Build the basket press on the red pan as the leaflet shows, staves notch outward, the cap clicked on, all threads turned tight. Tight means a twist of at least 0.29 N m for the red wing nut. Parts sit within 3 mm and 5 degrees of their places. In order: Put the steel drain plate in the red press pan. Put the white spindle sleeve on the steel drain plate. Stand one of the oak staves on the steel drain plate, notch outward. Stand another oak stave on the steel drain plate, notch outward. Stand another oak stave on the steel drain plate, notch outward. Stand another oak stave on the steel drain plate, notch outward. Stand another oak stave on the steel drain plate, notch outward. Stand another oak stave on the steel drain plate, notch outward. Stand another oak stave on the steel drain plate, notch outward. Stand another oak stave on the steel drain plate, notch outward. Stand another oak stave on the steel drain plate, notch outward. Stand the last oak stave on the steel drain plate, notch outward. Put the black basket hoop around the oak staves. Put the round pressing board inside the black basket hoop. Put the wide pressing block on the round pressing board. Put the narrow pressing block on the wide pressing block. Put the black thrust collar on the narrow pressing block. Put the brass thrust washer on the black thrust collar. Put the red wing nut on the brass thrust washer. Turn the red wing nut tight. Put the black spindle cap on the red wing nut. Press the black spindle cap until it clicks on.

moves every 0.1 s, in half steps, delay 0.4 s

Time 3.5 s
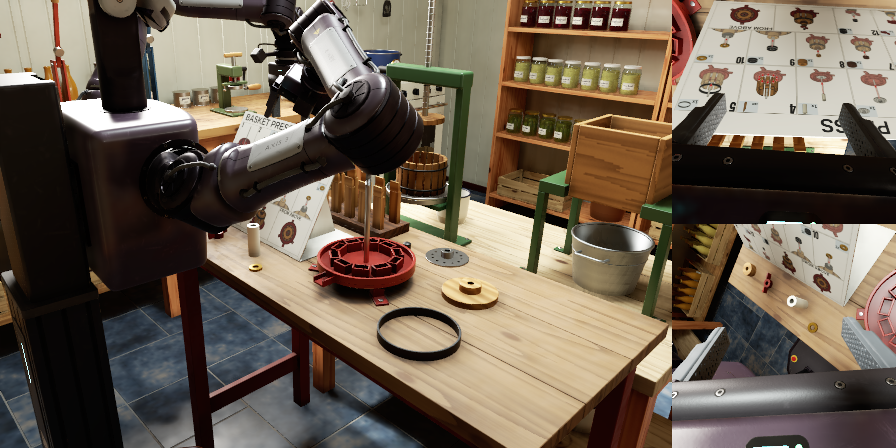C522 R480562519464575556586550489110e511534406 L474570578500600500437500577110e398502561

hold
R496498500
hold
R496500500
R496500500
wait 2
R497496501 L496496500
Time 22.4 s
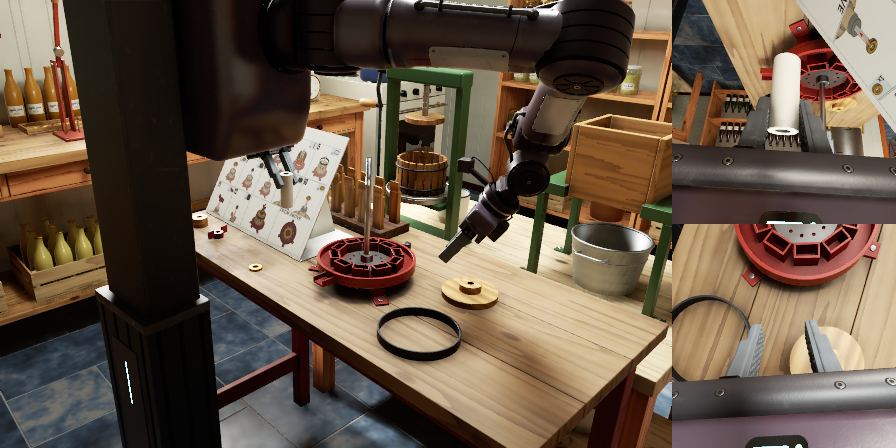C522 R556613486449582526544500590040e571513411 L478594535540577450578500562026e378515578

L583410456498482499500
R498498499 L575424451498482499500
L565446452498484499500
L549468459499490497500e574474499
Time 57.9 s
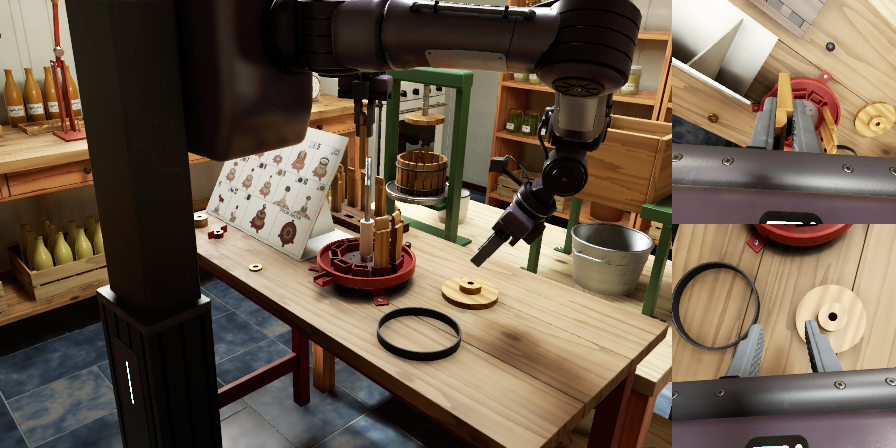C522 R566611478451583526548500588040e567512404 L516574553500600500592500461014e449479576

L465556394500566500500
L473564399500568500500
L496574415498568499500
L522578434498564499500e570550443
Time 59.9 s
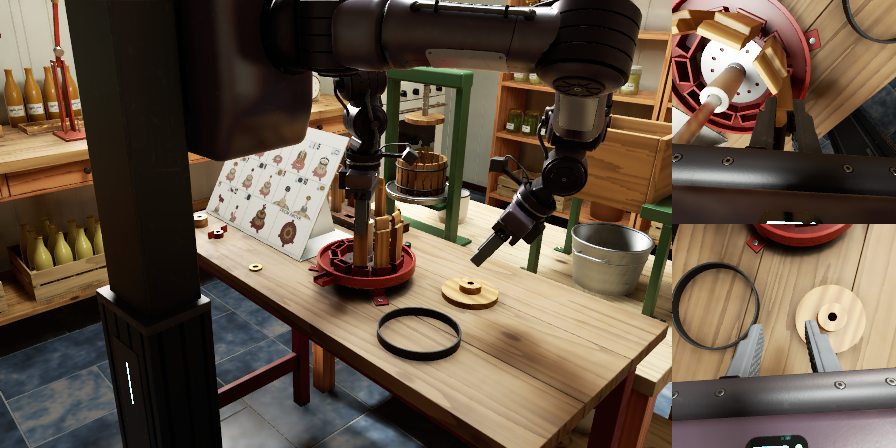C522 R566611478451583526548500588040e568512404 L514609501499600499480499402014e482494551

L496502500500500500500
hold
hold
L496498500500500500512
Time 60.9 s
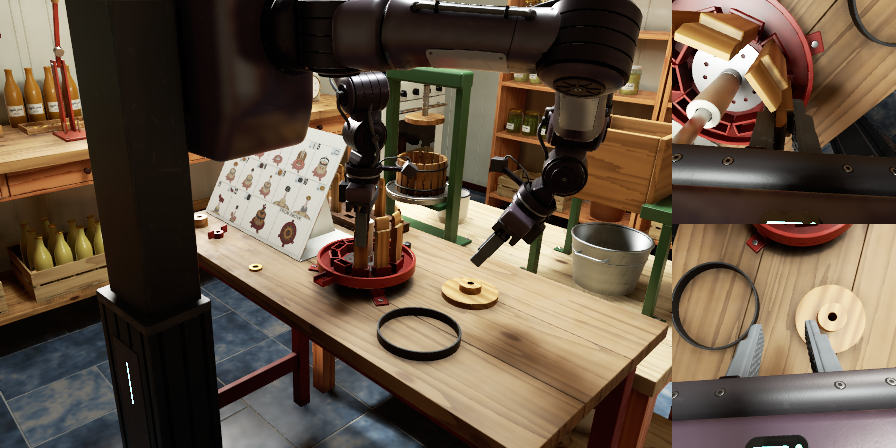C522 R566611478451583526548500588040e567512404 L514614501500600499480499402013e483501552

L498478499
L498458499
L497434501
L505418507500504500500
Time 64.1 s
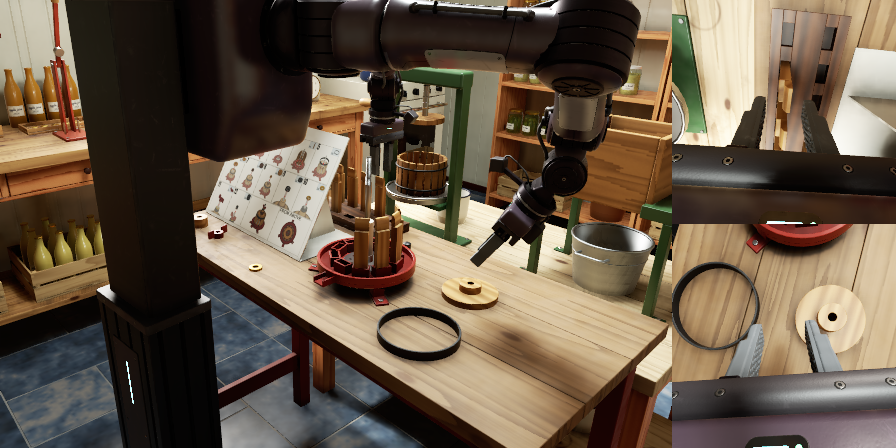C522 R566611478451583526548500588040e567512404 L530607592500600500426500433034e463504575

L497514498
L497502498
hold
hold
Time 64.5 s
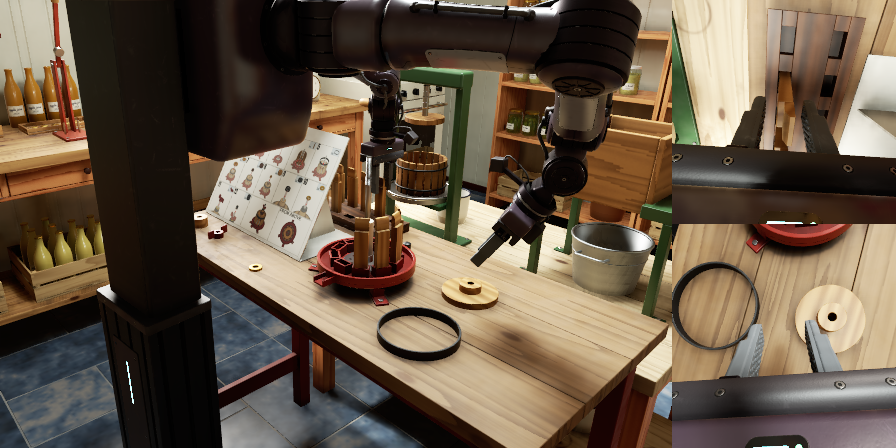C522 R566611478451583526548500588040e567512404 L530619592500600500426499433034e466514573

hold
hold
hold
L496494500
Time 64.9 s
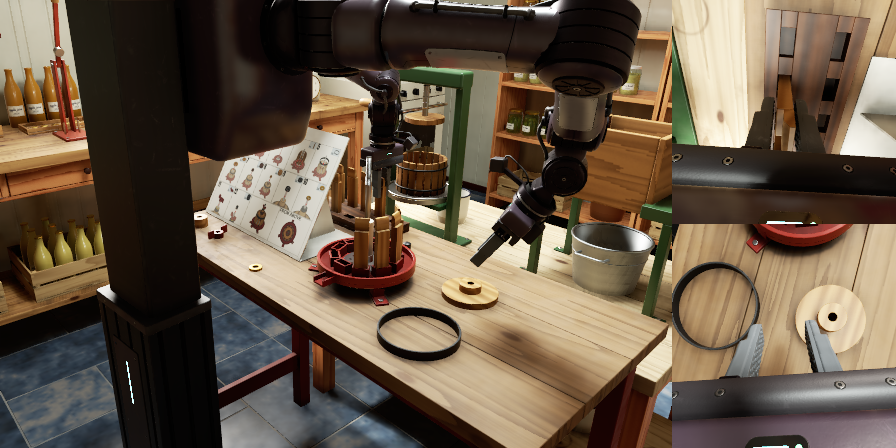C522 R566611478451583526548500588040e567512404 L530621592500600500425500434014e466515573

L496482500
L497466498500498500500
L495440493500494500500
L492416482500484500500
L487408451500462500500
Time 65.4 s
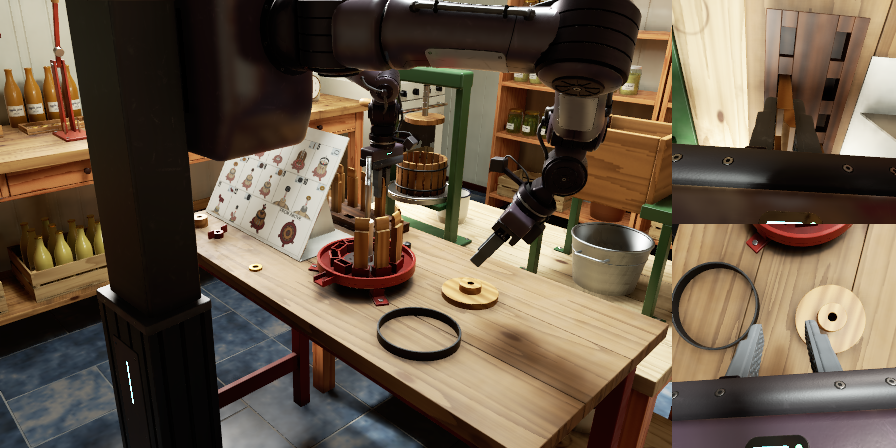C522 R566611478451583526548500588040e567512404 L530621592500600500425500433014e466515573

L480414419500440500500
L472428398500430500500e470472515
L468446389498426499500e481462505
L461466385497422501500e488466500
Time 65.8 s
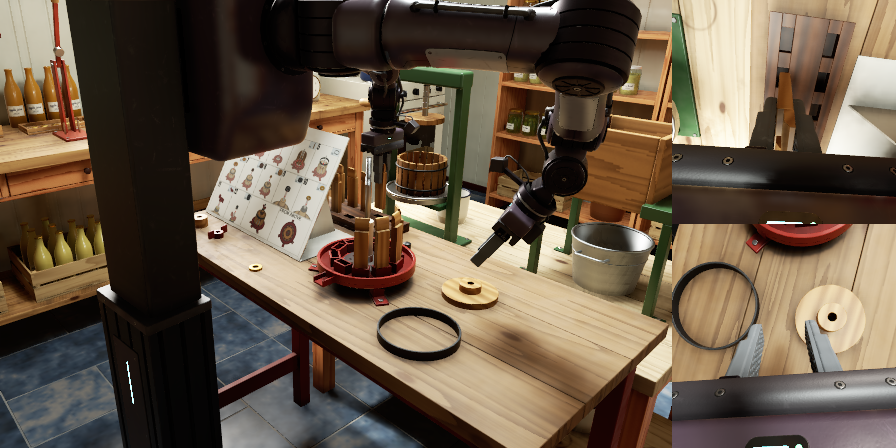C522 R566611478451583526548500588040e567512404 L530608590500600500430500429014e462507575

L453482387499420502500e495492501
L443502388499414502500e497520505
L436520391499410502500e501532505
L436536400500410500500e510514499
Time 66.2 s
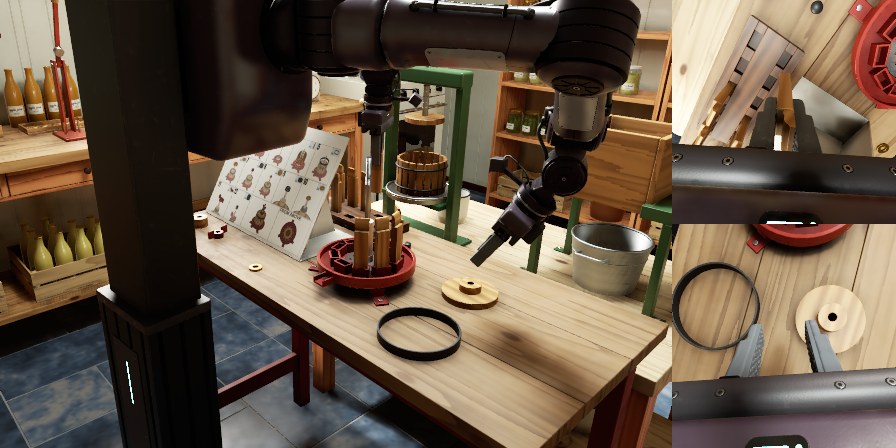C522 R566611478451583526548500588040e567512404 L525593569501600501473501404014e455498579

L436548412500414500500e523504488
L450552427498426499500e526520487
L469550445498438499500
L486536464499458502500
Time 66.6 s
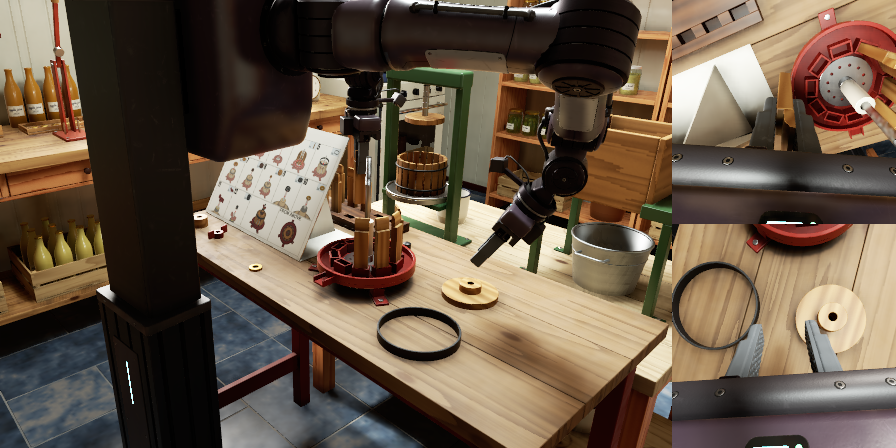C522 R566611478451583526548500588040e567512404 L513593545500600501536501407014e453500580

L498522480500476500500
L501510491500488500500
L498502496
hold
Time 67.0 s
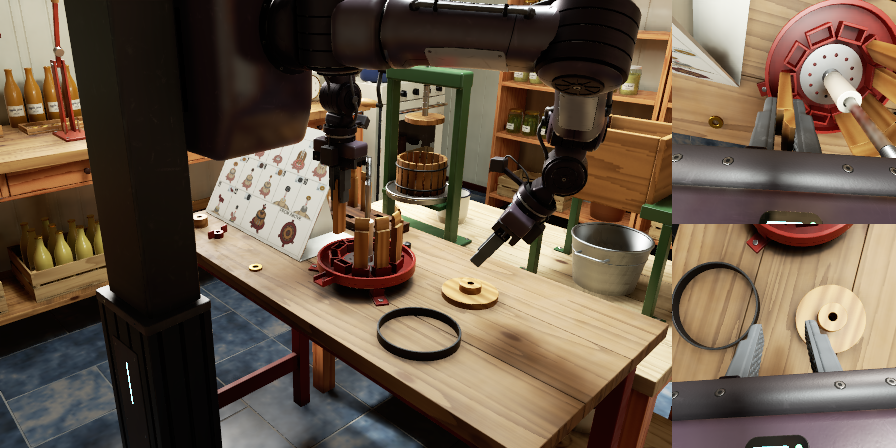C522 R566611478451583526548500588040e568512404 L503604528500600500581500441014e458504578

hold
hold
hold
L499500502
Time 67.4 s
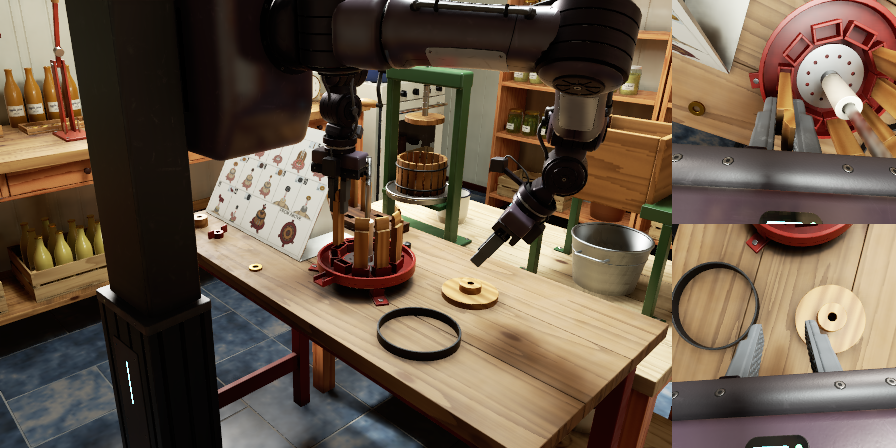C522 R566611478451583526548500588040e568512404 L503607525499600500587501451014e460508577

hold
hold
L497498501
hold
hold
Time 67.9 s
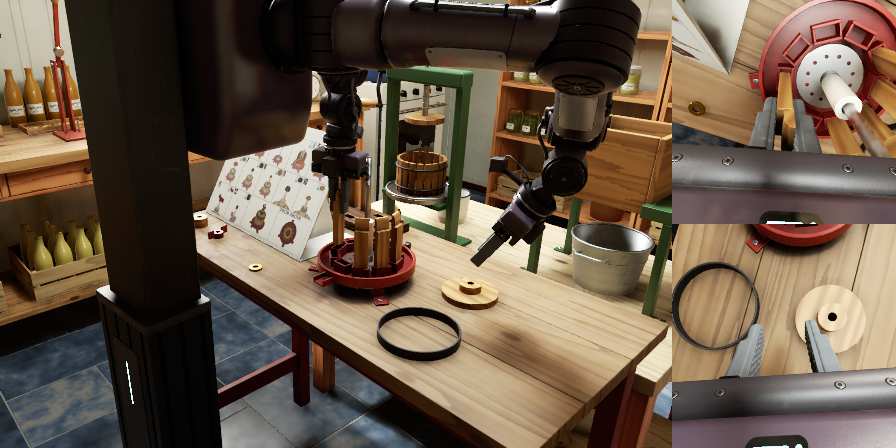C522 R566611478451583526548500588040e568512404 L503607526499600500587501450014e460508577

L498506499499500497500
L498516499
L496522500
L497524501
L498524499
L498522499
L497512501
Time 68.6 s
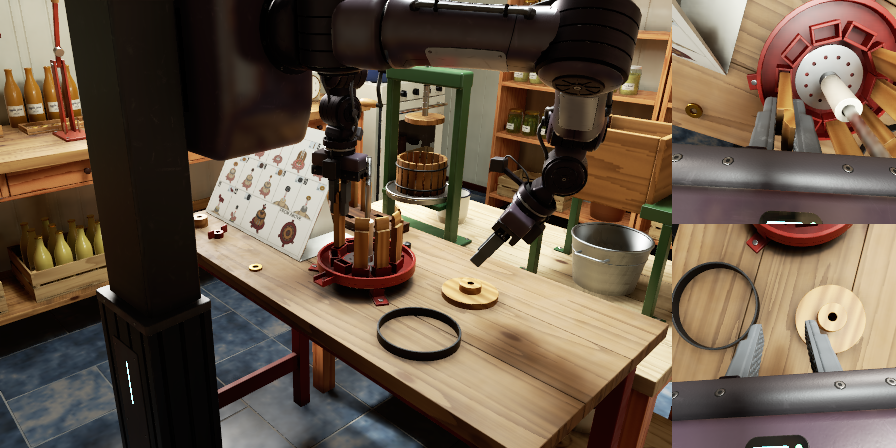C522 R566611478451583526548500588040e568512404 L503609526500600500587500450014e460509577

hold
hold
L497500498501500498511
hold
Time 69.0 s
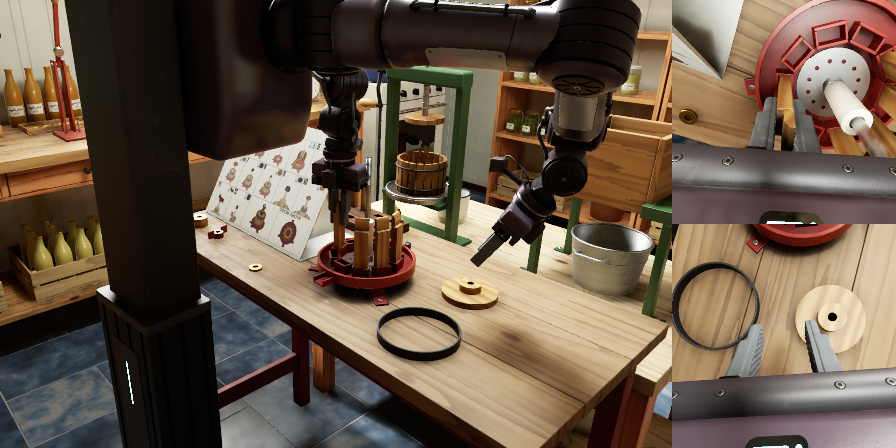C522 R566611478451583526548500588040e568512404 L503614526500600500587500450014e461512577

hold
hold
hold
L497500501
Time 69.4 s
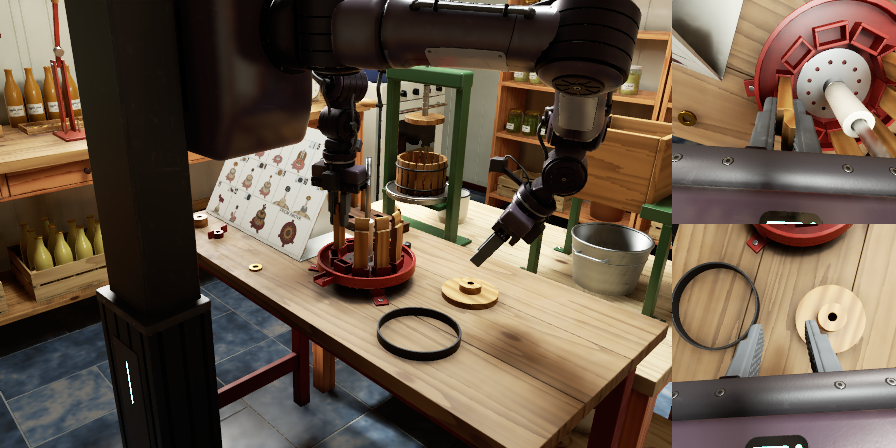C522 R566611478451583526548500588040e568512404 L503614526500600501587500450014e461512577

L497492501
L497478501
L497456501
L497434501
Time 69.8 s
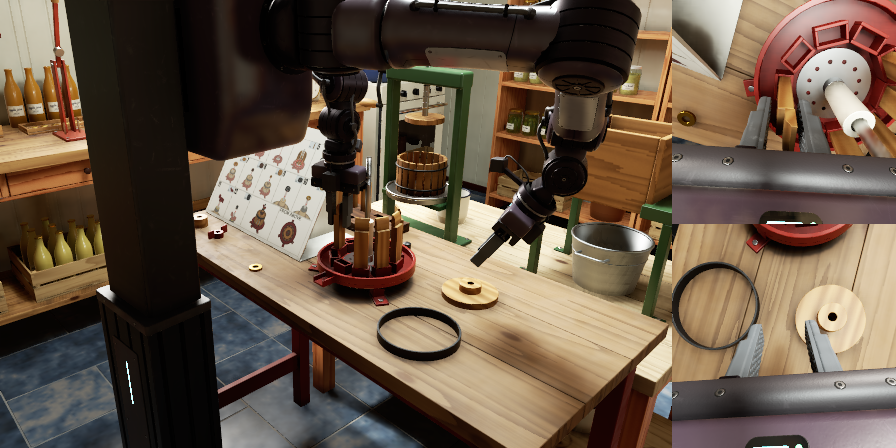C522 R566611478451583526548500588040e568512404 L503615525500600501587500450025e461512576

L504420509500492500500e489448503
L512416528499478502500e483422502
L526428555499464502509e476424502
L546452584500456500500e476458505
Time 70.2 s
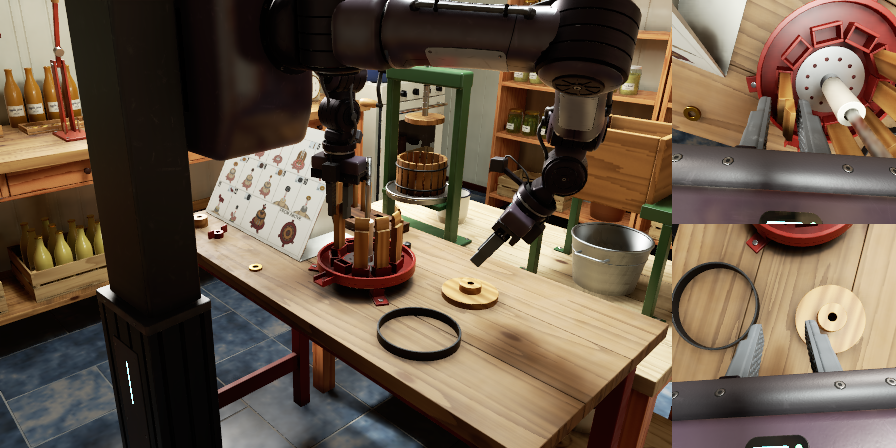C522 R566611478451583526548500588040e568512404 L503608526501600500587500450025e460510577

L557476605500452500500e485490505
L559490613500450500500e498508503
L555502616500450500500e507512500
L549510614500450500500
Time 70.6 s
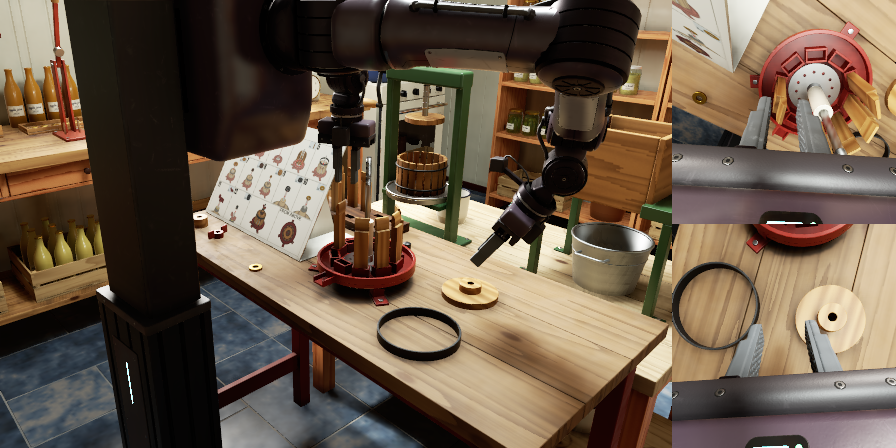C522 R566611478451583526548500588040e568512404 L508591535500600500595500469025e456495578

L537516616501450498500
L521524619501450498500
L505534619501452498500
L488542611500454500500
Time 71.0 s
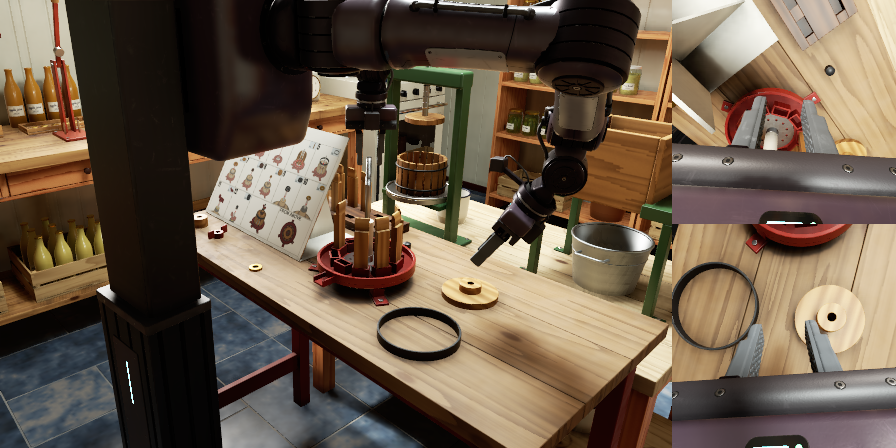C522 R566611478451583526548500588040e568512404 L522590560500600500600500507034e454495579

L479542596502460501500
L475538575503466499500
L478532550501472498500
L484522528501480498500
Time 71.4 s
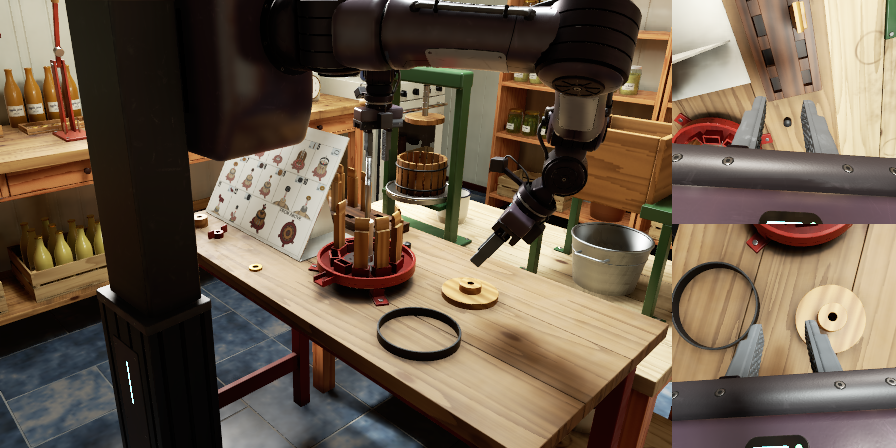C522 R566611478451583526548500588040e567512404 L526596586500600499590500543034e456501579

L491512511501488498500
hold
L496500500
hold
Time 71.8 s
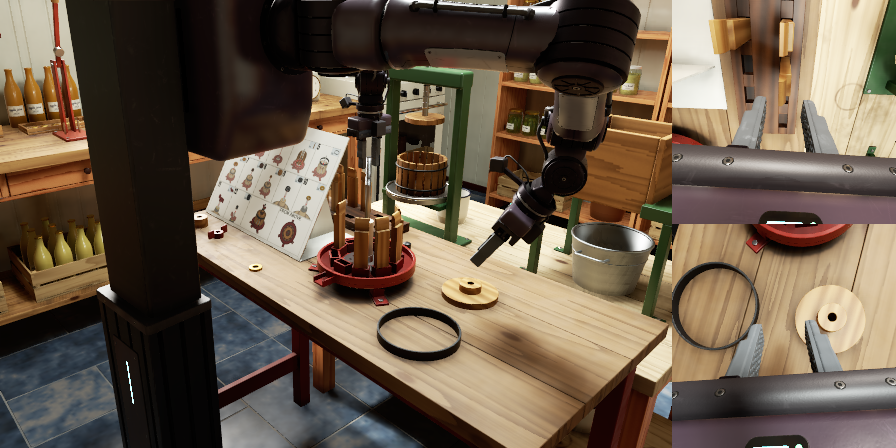C522 R566611478451583526548500588040e567512404 L522605601500600499577500564034e455508580

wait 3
L497496498
hold
L497498498
hold
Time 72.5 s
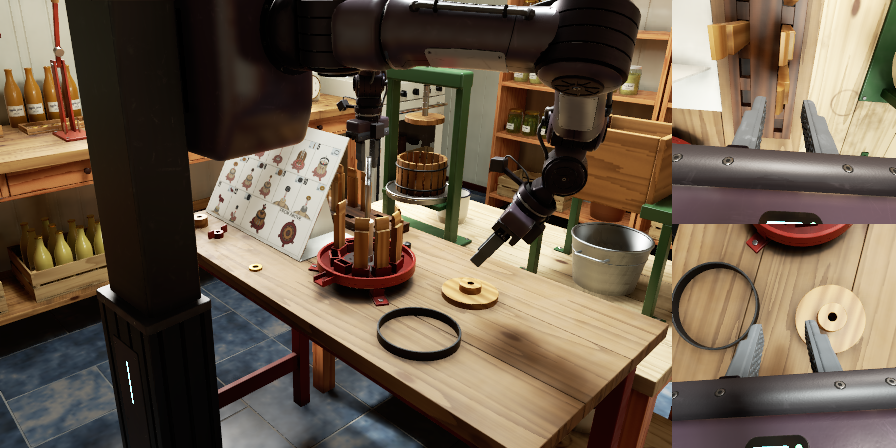C522 R566611478451583526548500588040e567512404 L521606602500600500574500567034e454509581

hold
L497516498499498502500
L495534497
L497554498
L497564501
L496554500
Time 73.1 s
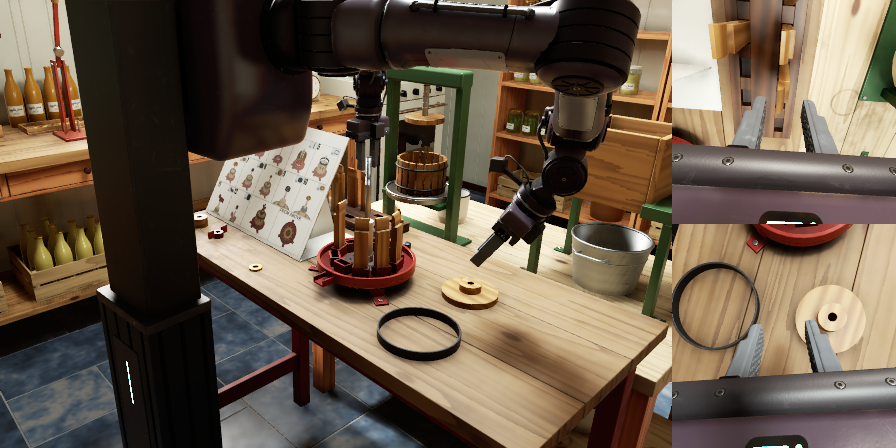C522 R566611478451583526548500588040e567512404 L521606602500600500574500567034e454509581

L496532500501498498467
L494514499
L497502498
hold
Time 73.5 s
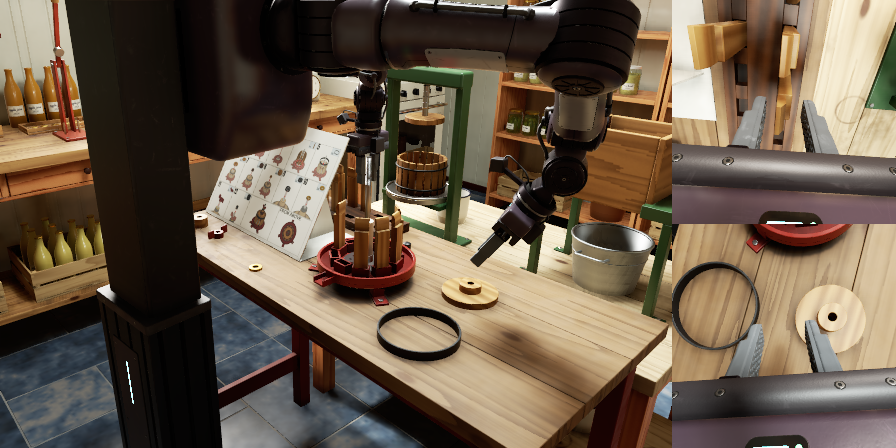C522 R566611478451583526548500588040e567512404 L521617601499600499574501567034e457516579

hold
L496498500
hold
hold
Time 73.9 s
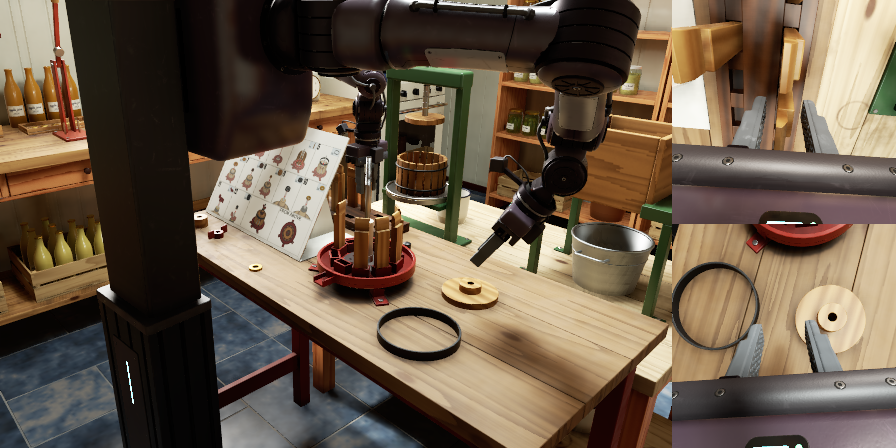C522 R566611478451583526548500588040e567512404 L521621601500600500573500568034e458519578

hold
hold
L497494498e514494496
L497480498
L498464496
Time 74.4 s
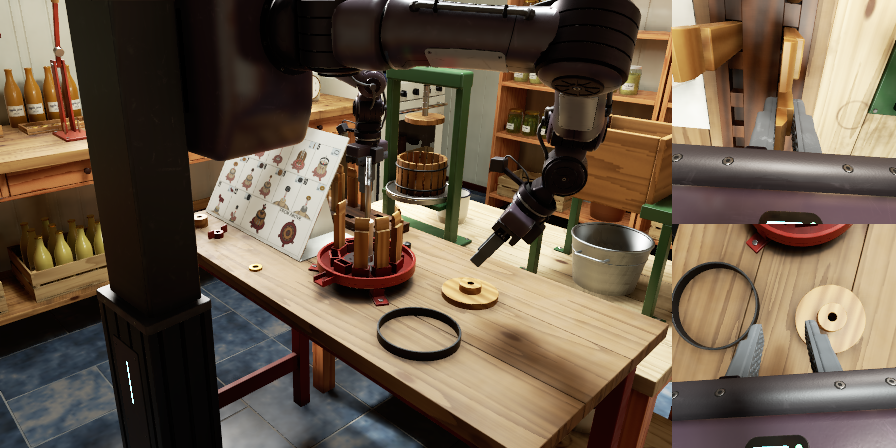C522 R566611478451583526548500588040e567512404 L521621601500600500573500568014e458519578

L496454486
L499450469
L508462431
L516480393
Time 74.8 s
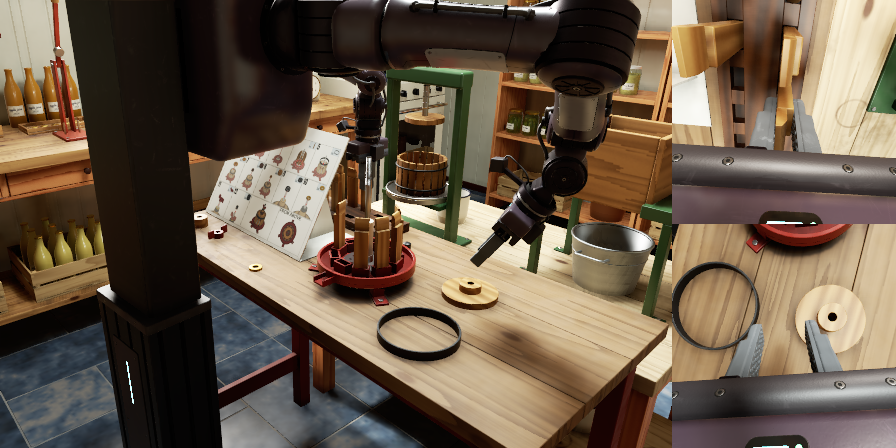C522 R566611478451583526548500588040e567512404 L521618601500600500573500568014e457516579

L519488372
Re503502506 L522488367500502500500e532498481
L520486366e539496476
L520486366e547498472
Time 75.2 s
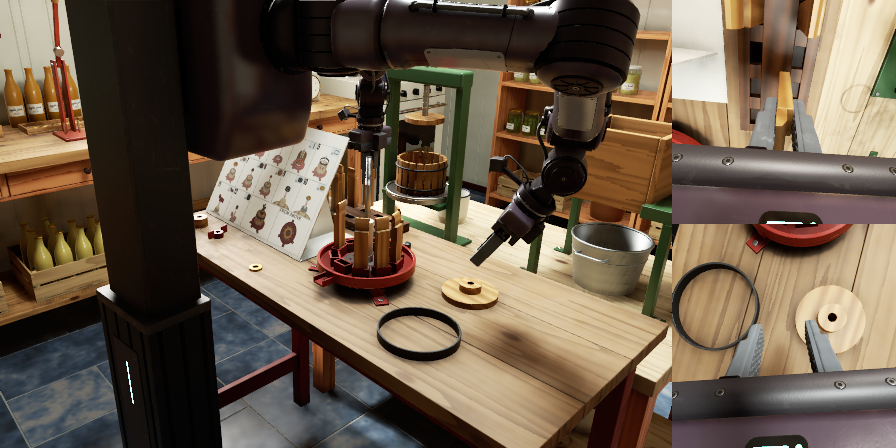C522 R566611478451583526548500588040e567512404 L523610590500600500573500568014e455511580

Re503500506 L515490367e553490461
L509494373e552490458
L502500393
L498502416
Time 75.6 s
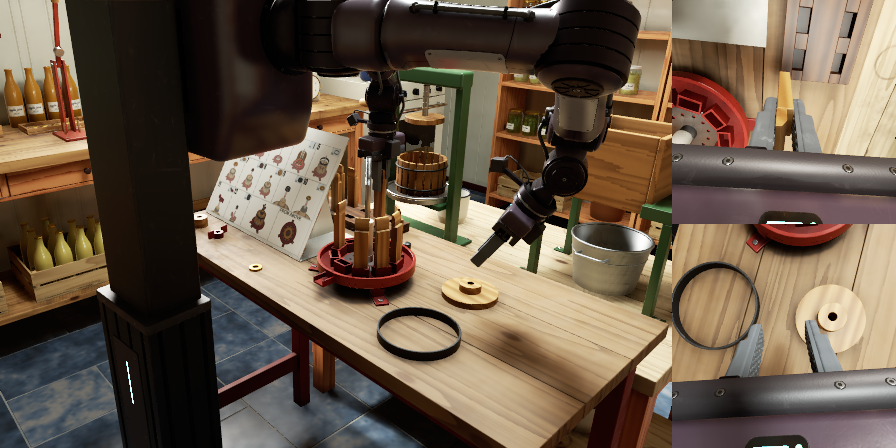C522 R566611478451583526548500588040e567512404 L528607561500600500574500568014e460510577

L495500441
L495500465e517494482
Re505496507 L495500485
hold
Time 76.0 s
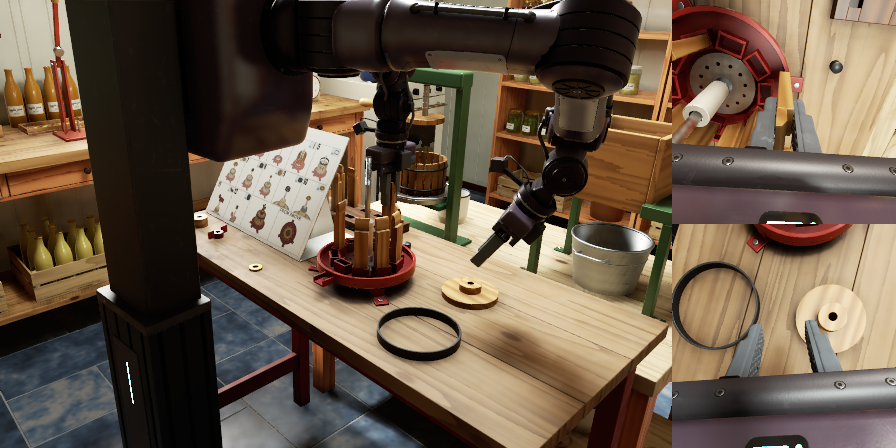C522 R566611478451583526548500588040e567512404 L530607535500600501574500568014e470509569

hold
L497498501
hold
hold
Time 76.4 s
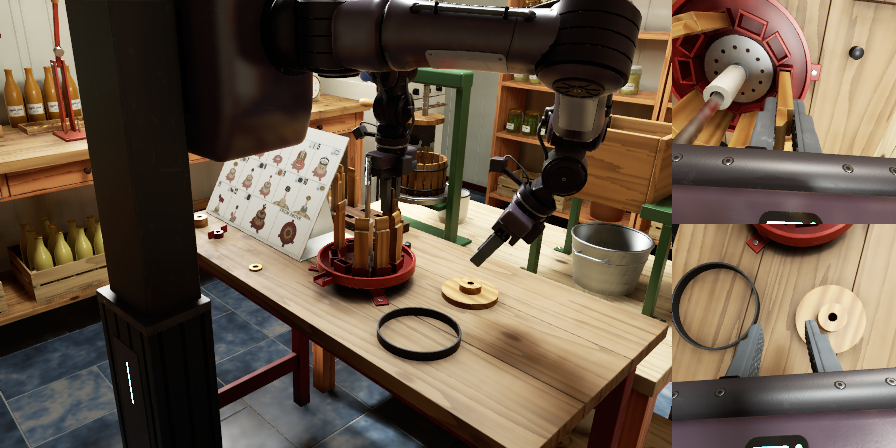C522 R566611478451583526548500588040e567512404 L530607528500600500574500568014e473509566

L498506499
L499514497501502498500
L498522499
L497524501
L498524499
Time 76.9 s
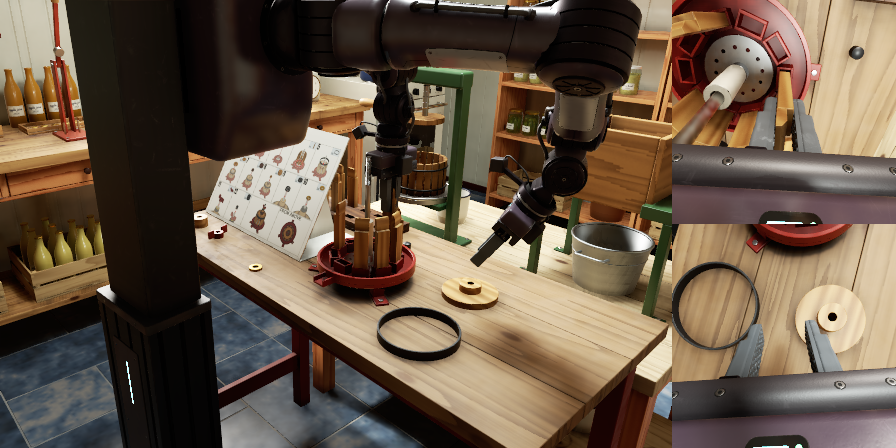C522 R566611478451583526548500588040e567512404 L530607528500600500574500568014e473509566

L497520501
L496512500
hold
hold
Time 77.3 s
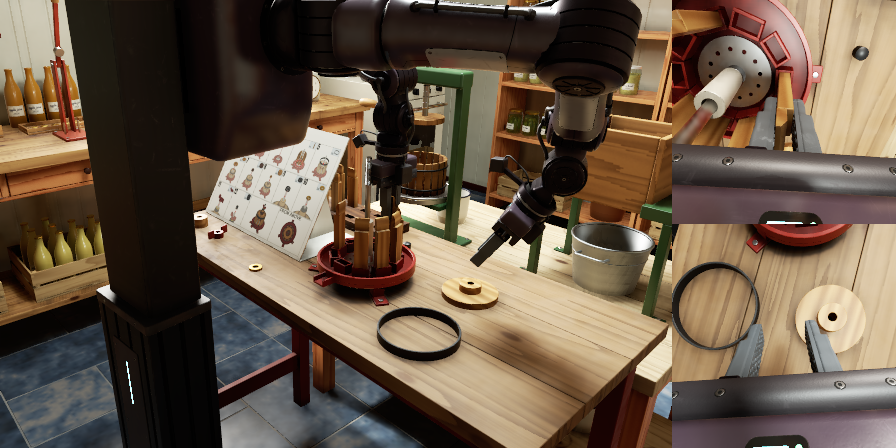C522 R566611478451583526548500588040e567512404 L530612528500600500574499567014e474511565

L497498501500500500512
hold
hold
hold
hold
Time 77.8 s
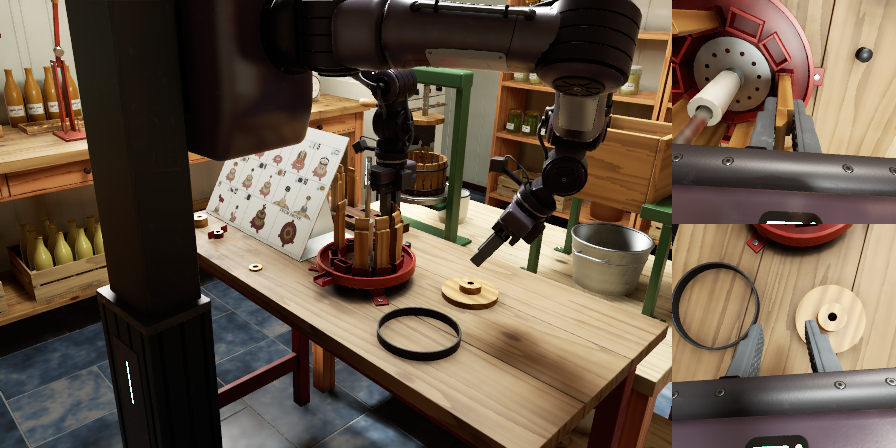C522 R566611478451583526548500588040e567512404 L530615528501600500574499567014e474513565

hold
L497496498
L497484498
L497466498
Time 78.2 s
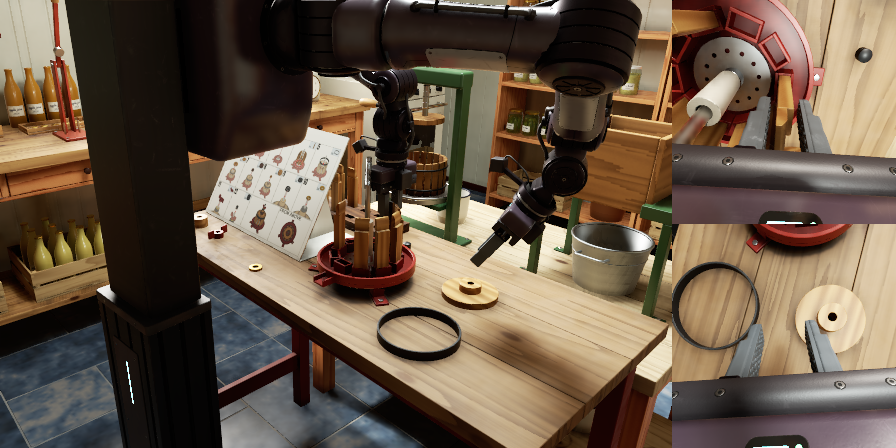C522 R566611478451583526548500588040e567512404 L530614528500600500574499567026e474513565

L497442501
L497426505e493446505
L499440537e486440508
L502466575499500502509e476460518
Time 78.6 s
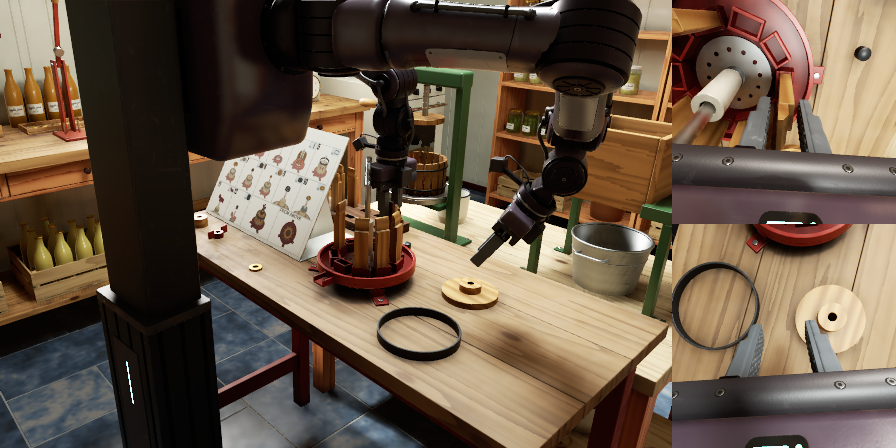C522 R566611478451583526548500588040e567512404 L530612528500600501574499567026e474512565

L498488610
L487504629
L471510633
L458512628
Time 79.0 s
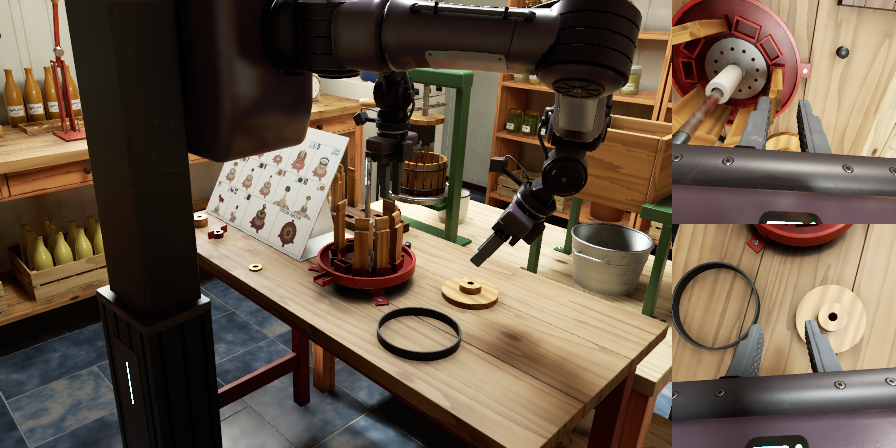C522 R566611478451583526548500588040e567512404 L530599534501600501574499567026e471502567

L443512622e445498535
L431512615e439496534
L425510609e436496530
L424510604e439498525
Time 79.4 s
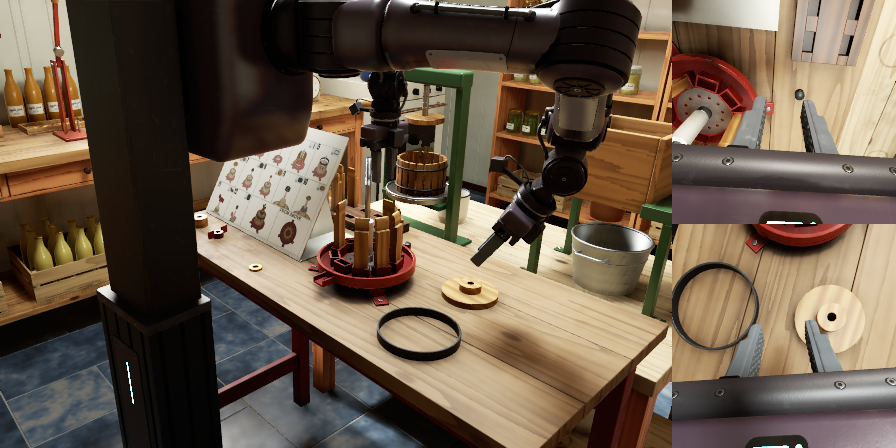C522 R566611478451583526548500588040e567512404 L527600562500600500574500567035e462500575

L431508587
L443506566
L461508542
L477508524
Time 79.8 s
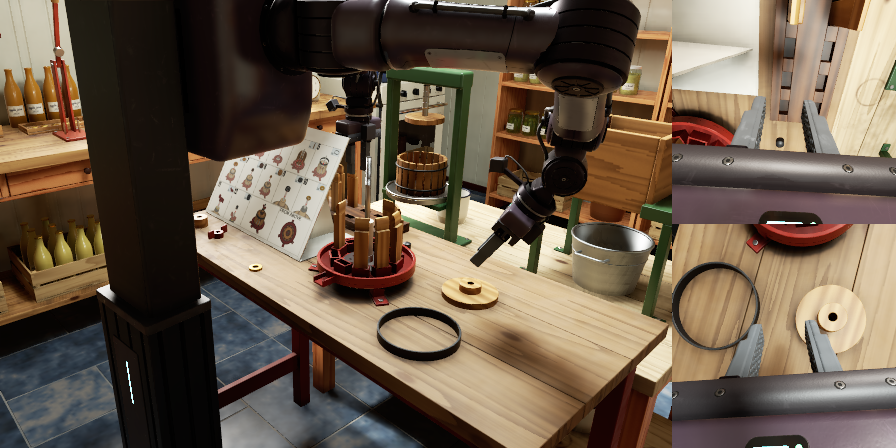C522 R566611478451583526548500588040e567512404 L512603587500600500574500567035e447499583

hold
L495500501
hold
hold
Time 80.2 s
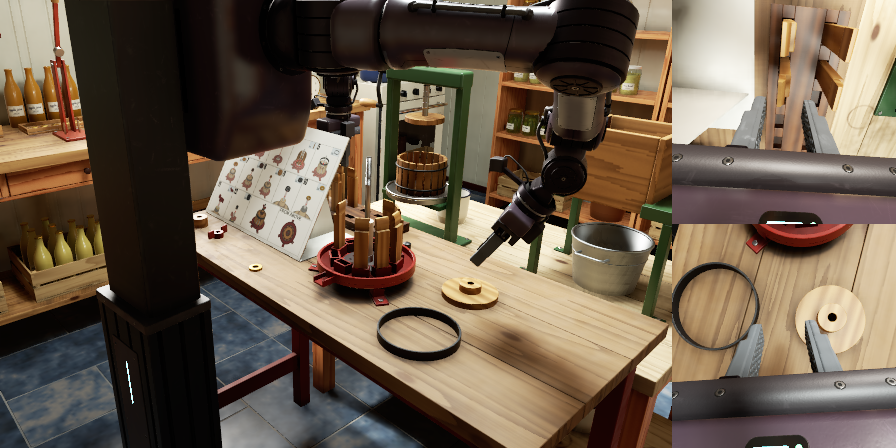C522 R566611478451583526548500588040e567512404 L502605601500600500574500567035e437500586

L498516499500498500500
L498534499
L498554499
L497564501
L497554498
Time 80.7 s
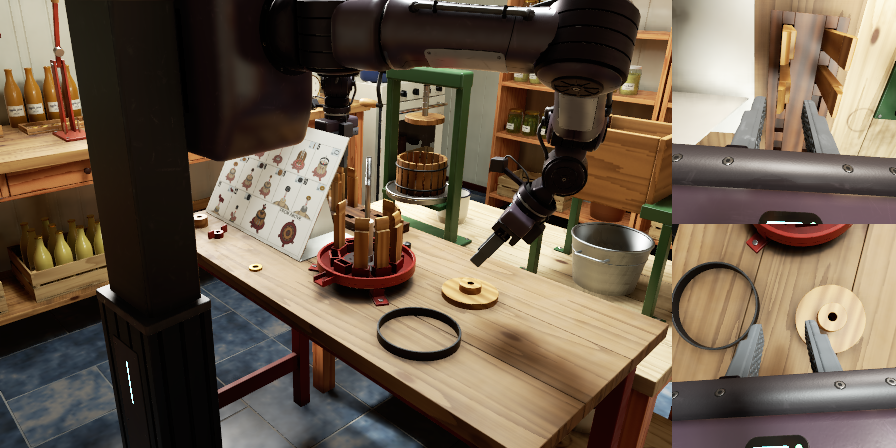C522 R566611478451583526548500588040e567512404 L501605601500600500574500567035e437500587

L497532498501500498466
L498514499
hold
hold
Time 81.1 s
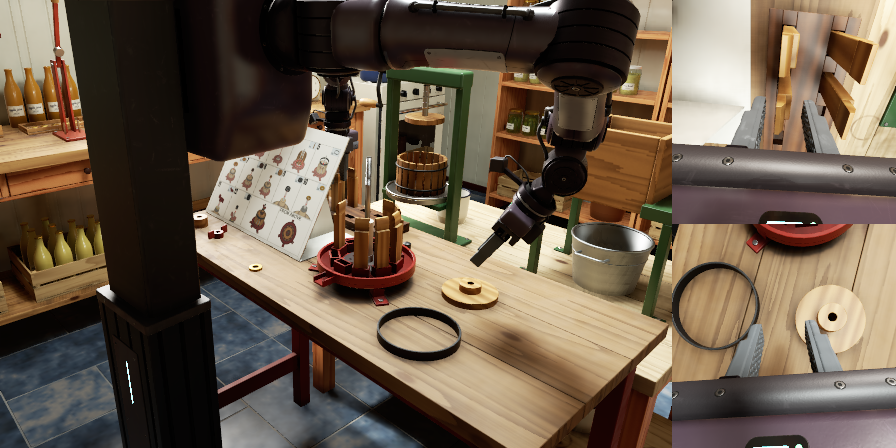C522 R566611478451583526548500588040e567512404 L501617601499600500574501568035e440507587

hold
hold
hold
L496498500
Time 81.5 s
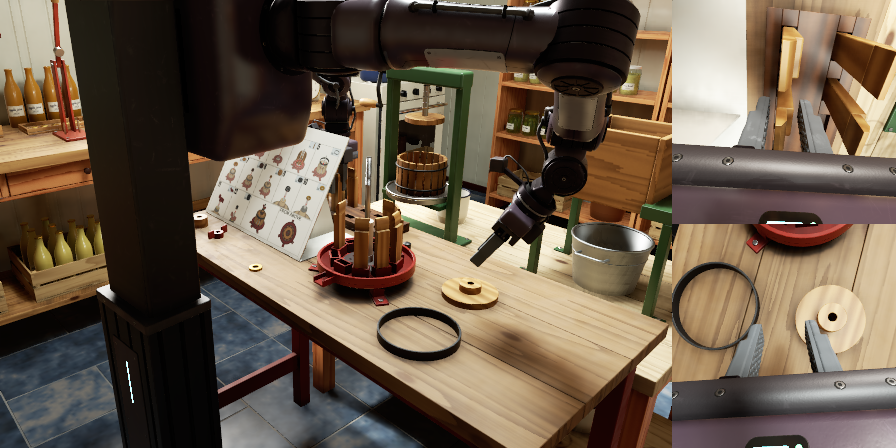C522 R566611478451583526548500588040e567512404 L501621601500600500574500568020e440509586

L496494500
L497484501
L498470499500498500500
L501448494500490500500
L514432485500480500500
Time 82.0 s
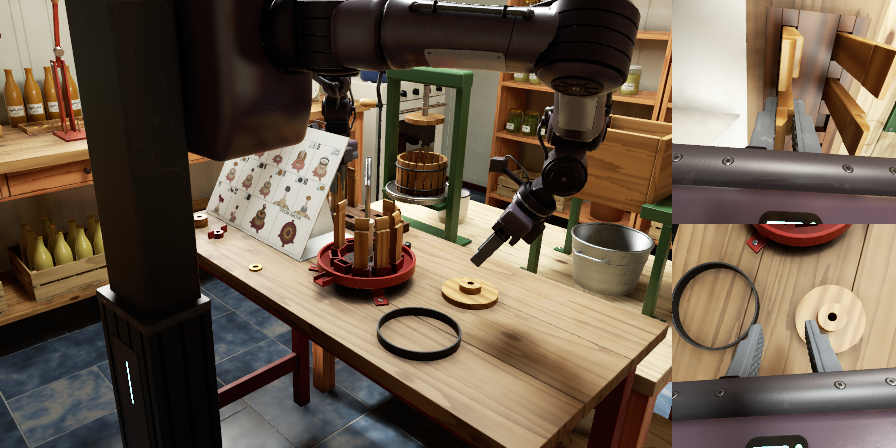C522 R566611478451583526548500588040e567512404 L501621601500600500574500568014e440509586

L539442453499466502500
L561464422499454502500
L568480403500450500500e558508480
L564488394500452500500e560508477
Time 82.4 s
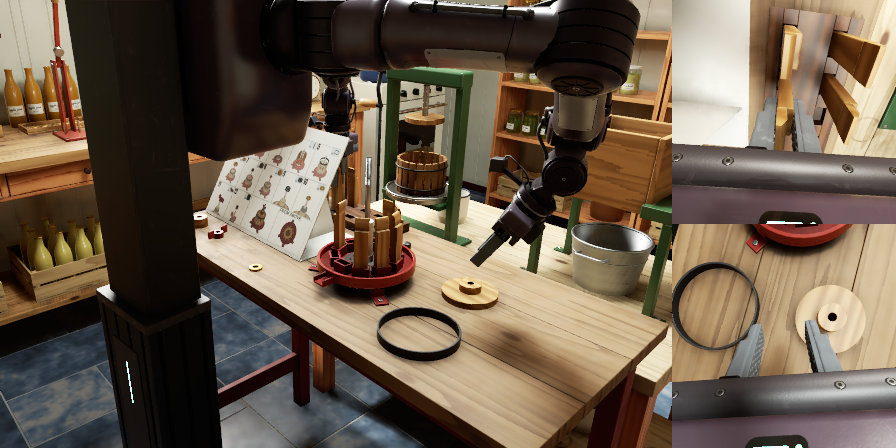C522 R566611478451583526548500588040e567512404 L502615601500600500571500570014e438506587

L551492389500452500500
L535496384498450499500
L516498382498448499500e545504475
L498498381500448500500e538498478
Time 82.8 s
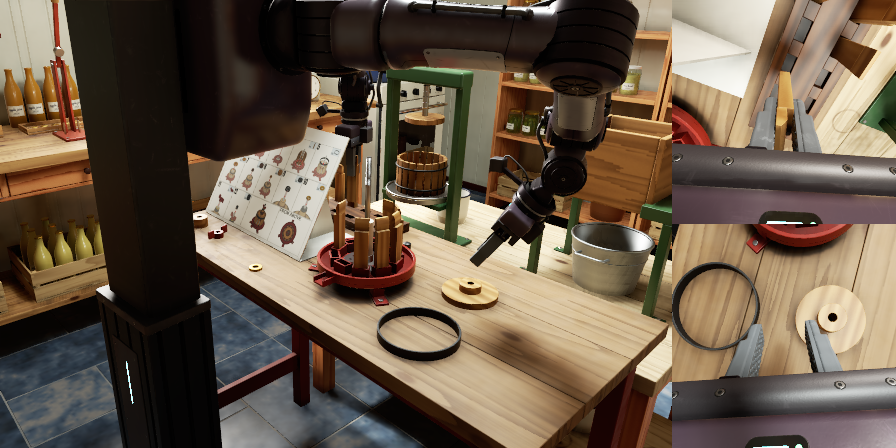C522 R566611478451583526548500588040e567512404 L514606586500600500546500589014e446505584

L473500387501448498500e522500485
L454504399500448500500e510502494
L450504422498454499500e504504498
L453508442497462501500
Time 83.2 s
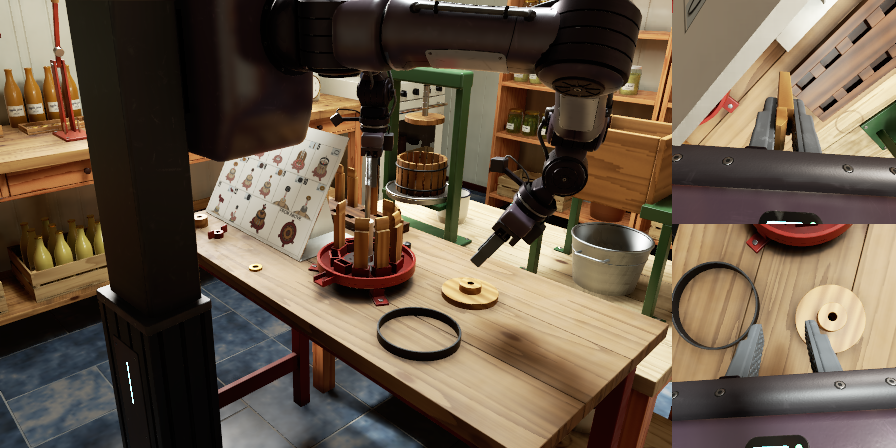C522 R566611478451583526548500588040e567512404 L523605560500600500510500600014e457507579

L466508464499474502500
L483506478500484500500
L493504489500492500500
hold
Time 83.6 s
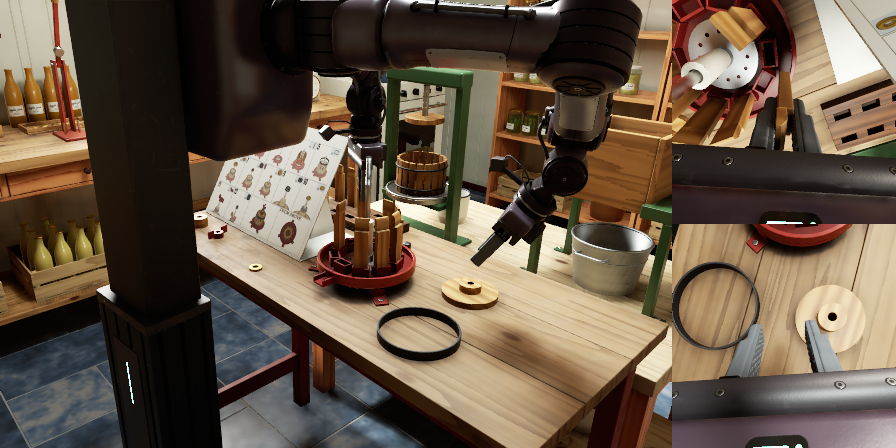C522 R566611478451583526548500588040e567512404 L515605538500600501473499596014e460507577

hold
hold
hold
hold
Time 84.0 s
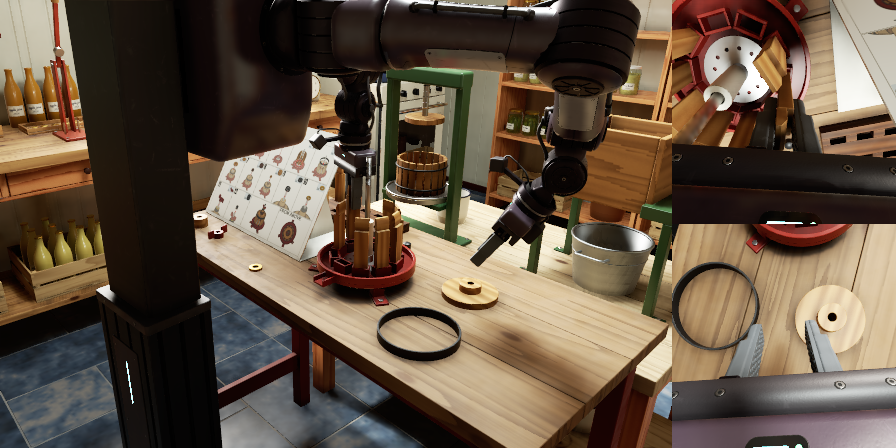C522 R566611478451583526548500588040e567512404 L511607532500600500459499591014e460510577

L499504502
L499514502
L497522501500498500500
L497524501
L497524501501500498500
